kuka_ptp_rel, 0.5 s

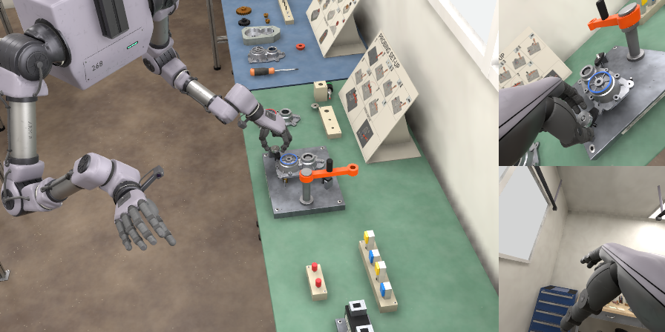R joints 2 25 129 146 50 -109, 569 -331 465, 88 -15 -44, 32 -50 81, 96, tips 15 -12 123, 26 105 124, 5 106 125, -16 106 122, -40 102 103. L joints -30 11 108 -19 -50 52, 295 379 82, 0 0 -100, -82 -57 0, 36, tips 15 -21 124, 23 -73 126, 5 -72 126, -11 -40 66, -27 -38 59. Torso joints 681. Base. Camera 1238 -793 1333, -51 56 -66, 78 63 -7

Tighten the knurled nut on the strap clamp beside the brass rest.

R: PTP_REL {A1 0.04, A2 0.14, A3 -0.03, A4 0.05, A5 0.03, A6 0.06}
L: PTP_REL {A1 0.86, A2 -1.38, A3 -0.41, A4 -2.06, A5 -1.71, A6 2.45}
